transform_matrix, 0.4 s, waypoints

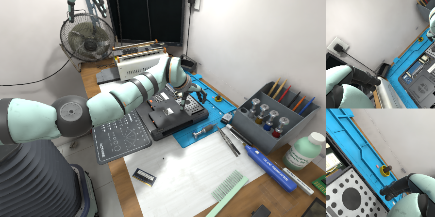R 775 -226 50, 1 -11 -99, 100 -2 1, 81, tips 13 -8 104, 17 86 105, 4 87 105. L 523 22 343, 0 0 -100, -100 0 0, 81, tips 13 10 103, 18 -89 104, 3 -90 105. Camera 449 -592 477, 35 64 -68, 87 -49 -2
right matrix: 0.024 1.000 0.005 0.775 0.994 -0.024 -0.107 -0.226 -0.107 0.008 -0.994 0.050; gripper: 0.081; thumb: 0.013 -0.008 0.104; index: 0.017 0.086 0.105; middle: 0.004 0.087 0.105
left matrix: 0.000 -1.000 -0.002 0.523 -1.000 0.000 0.001 0.022 -0.001 0.002 -1.000 0.343; gripper: 0.081; thumb: 0.013 0.010 0.103; index: 0.018 -0.089 0.104; middle: 0.003 -0.090 0.105

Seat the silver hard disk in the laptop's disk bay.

right matrix: 0.024 1.000 0.006 0.775 0.997 -0.023 -0.068 -0.223 -0.068 0.008 -0.998 0.050; gripper: 0.053; thumb: 0.013 0.008 0.105; index: 0.017 0.071 0.106; middle: 0.004 0.071 0.105
left matrix: 0.000 -1.000 -0.001 0.523 -1.000 0.000 0.001 0.022 -0.001 0.001 -1.000 0.343
